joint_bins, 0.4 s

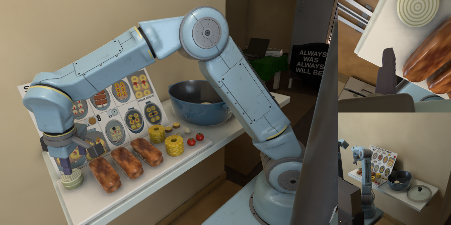R joints -40 27 26 86 -36 72 3, 367 461 100, 12 12 -99, 71 -70 0, 64. Torso joints 354. Camera -124 479 432, 73 -50 -46, -61 -79 -11

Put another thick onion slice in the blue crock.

126 137 126 122 126 125 129 227 128
